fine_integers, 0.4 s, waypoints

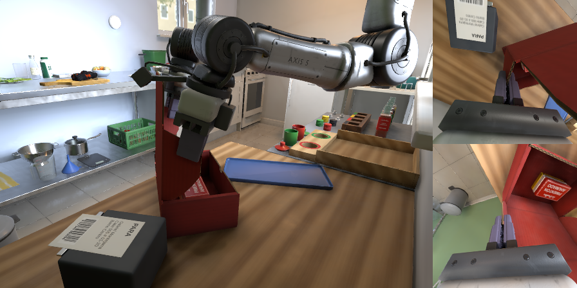R 266 -152 185, 27 -8 -96, 16 99 -3, 3. L 420 52 186, 14 -23 -96, -91 -42 -3, 3. Camera 706 319 346, -75 -56 -36, -61 79 3
26593,-15213,18526,2269,28572,-793,258,42035,5185,18568,25251,-16138,3715,256

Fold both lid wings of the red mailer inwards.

26390,-13000,17790,6749,26892,-1537,459,39877,4793,17832,27269,-11581,5362,462
